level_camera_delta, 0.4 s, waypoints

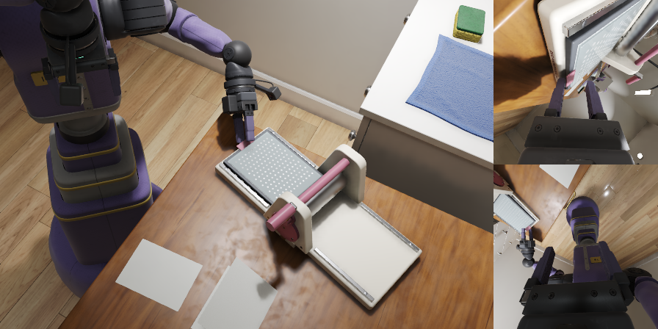R -191 548 505, 0 100 0, -96 0 -29, 68. L 53 879 695, 13 57 -81, 46 -76 -46, 32. Camera 932, 5 82 58, 100 -6 0

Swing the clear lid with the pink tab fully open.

R500500500500500500500 L509453492
